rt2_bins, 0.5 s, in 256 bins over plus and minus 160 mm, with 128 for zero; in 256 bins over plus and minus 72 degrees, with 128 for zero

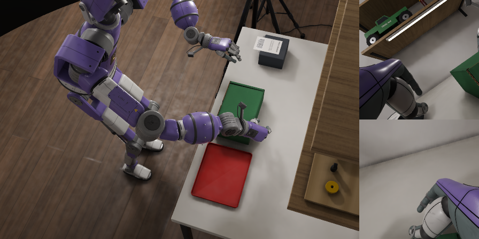R 686 -40 75, 5 71 -70, 93 -29 -23, 18, tips 15 24 124, 15 70 126, 6 44 74, -10 40 66. L 499 229 94, 75 -6 -66, -66 8 -75, 8, tips 15 -30 124, 15 -63 125, 6 -43 74, -10 -40 66. Base. Camera 786 -908 1654, -24 44 -87, 94 34 -9

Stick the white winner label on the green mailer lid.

0 128 128 128 128 128 128 205 128 128 128 128 128 128 128 128 128 128 128 128 134 212 131 125 109 136 225 128 130 129 128 126 129 128 128 128 128 128 128 128 128 128
